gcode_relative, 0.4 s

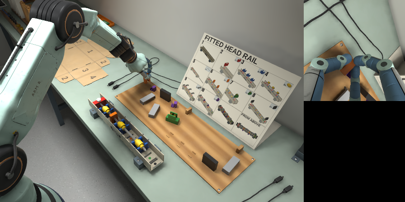R 682 121 69, 57 -11 -82, 24 -93 29, 8, tips 0 -14 146, 6 3 143, -11 8 146. Base. Camera -44 -484 752, 57 46 -67, 61 -79 -2

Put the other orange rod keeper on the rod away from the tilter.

G91 G1 X-0.2 Y0.0 Z12.4 A0.0 B0.0 C0.0 S0.0
